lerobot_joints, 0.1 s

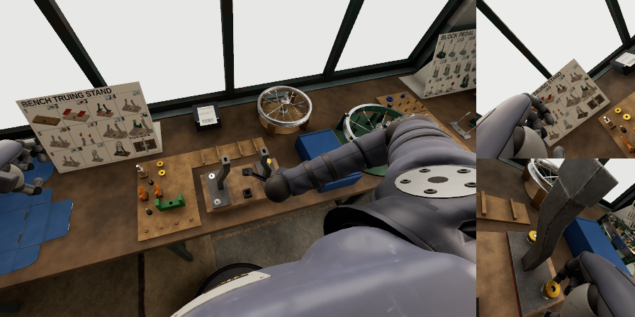R joints 42 56 -100 117 12 -90 139, 346 -312 71, 0 0 -100, 55 -84 0, 25, tips 15 20 124, 15 76 126, 6 44 74, -10 40 66, -21 39 59. L joints 84 74 -89 130 47 -53 55, 501 239 378, 20 -6 -98, -95 25 -21, 21, tips 17 -22 106, 17 -72 108, 6 -43 74, -10 -40 66, -21 -39 60. Torso joints 824. Base. Head -27 57. Camera 113 -32 773, 49 -25 -84, -45 -89 0
{"right_j1.pos": 41.6, "right_j2.pos": 56.4, "right_j3.pos": -99.5, "right_j4.pos": 116.5, "right_j5.pos": 12.3, "right_j6.pos": -89.8, "right_j7.pos": 139.3, "right_grip.pos": 26, "right_thumb_x.pos": 14.6, "right_thumb_y.pos": 20.1, "right_thumb_z.pos": 124.2, "right_index_x.pos": 15.2, "right_index_y.pos": 76.3, "right_index_z.pos": 125.9, "right_middle_x.pos": 6.2, "right_middle_y.pos": 43.9, "right_middle_z.pos": 73.9, "right_ring_x.pos": -10.2, "right_ring_y.pos": 40.2, "right_ring_z.pos": 65.9, "right_little_x.pos": -21.4, "right_little_y.pos": 39.0, "right_little_z.pos": 59.4, "left_j1.pos": 84.2, "left_j2.pos": 74.2, "left_j3.pos": -89.4, "left_j4.pos": 130.4, "left_j5.pos": 47.2, "left_j6.pos": -53.2, "left_j7.pos": 55.4, "left_grip.pos": 21, "left_thumb_x.pos": 16.8, "left_thumb_y.pos": -22.0, "left_thumb_z.pos": 106.3, "left_index_x.pos": 16.8, "left_index_y.pos": -71.7, "left_index_z.pos": 107.7, "left_middle_x.pos": 6.2, "left_middle_y.pos": -43.3, "left_middle_z.pos": 74.0, "left_ring_x.pos": -9.5, "left_ring_y.pos": -40.1, "left_ring_z.pos": 65.7, "left_little_x.pos": -21.2, "left_little_y.pos": -39.3, "left_little_z.pos": 59.6, "t1.pos": 824.3, "forward.pos": 0.0, "left.pos": 0.0, "turn_left.pos": 0.0, "pan.pos": -26.9, "tilt.pos": 56.8}

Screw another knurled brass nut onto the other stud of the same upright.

{"right_j1.pos": 40.0, "right_j2.pos": 56.6, "right_j3.pos": -100.0, "right_j4.pos": 118.5, "right_j5.pos": 10.8, "right_j6.pos": -91.4, "right_j7.pos": 140.8, "right_grip.pos": 24, "right_thumb_x.pos": 14.7, "right_thumb_y.pos": 20.0, "right_thumb_z.pos": 124.2, "right_index_x.pos": 15.3, "right_index_y.pos": 73.3, "right_index_z.pos": 125.6, "right_middle_x.pos": 6.2, "right_middle_y.pos": 43.9, "right_middle_z.pos": 74.0, "right_ring_x.pos": -10.2, "right_ring_y.pos": 40.2, "right_ring_z.pos": 65.9, "right_little_x.pos": -21.1, "right_little_y.pos": 39.1, "right_little_z.pos": 59.4, "left_j1.pos": 84.2, "left_j2.pos": 74.3, "left_j3.pos": -89.4, "left_j4.pos": 130.4, "left_j5.pos": 47.2, "left_j6.pos": -53.1, "left_j7.pos": 55.4, "left_grip.pos": 21, "left_thumb_x.pos": 16.0, "left_thumb_y.pos": -22.6, "left_thumb_z.pos": 106.4, "left_index_x.pos": 16.8, "left_index_y.pos": -71.8, "left_index_z.pos": 107.6, "left_middle_x.pos": 6.3, "left_middle_y.pos": -43.5, "left_middle_z.pos": 73.6, "left_ring_x.pos": -9.5, "left_ring_y.pos": -40.0, "left_ring_z.pos": 65.7, "left_little_x.pos": -21.1, "left_little_y.pos": -39.4, "left_little_z.pos": 59.7, "t1.pos": 824.2, "forward.pos": 0.0, "left.pos": 0.0, "turn_left.pos": 0.0, "pan.pos": -26.8, "tilt.pos": 56.8}
